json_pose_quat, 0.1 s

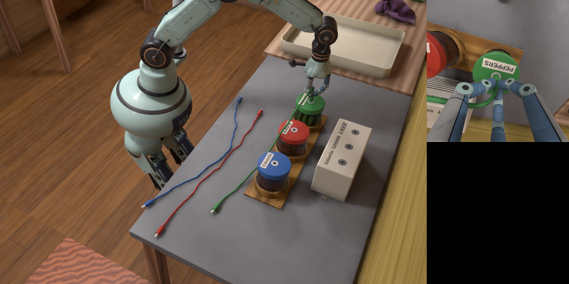R 522 171 156, 1 -1 -100, 24 97 -1, 3, tips 0 -12 146, 7 4 145, -7 5 146. Base. Camera 775 -1044 1106, -34 61 -71, 88 48 0
{"arm": {"position": [0.522, 0.171, 0.156], "rotation": [0.004, 0.122, 0.992, -0.003], "gripper": 0.003, "thumb": [0.000, -0.012, 0.146], "index": [0.007, 0.004, 0.145], "middle": [-0.007, 0.005, 0.146]}, "base": [0.000, 0.000, 0.000]}

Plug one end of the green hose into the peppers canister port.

{"arm": {"position": [0.520, 0.173, 0.155], "rotation": [0.001, 0.122, 0.993, -0.003], "gripper": 0.002, "thumb": [0.000, 0.004, 0.138], "index": [-0.009, -0.006, 0.134], "middle": [0.011, -0.006, 0.134]}}
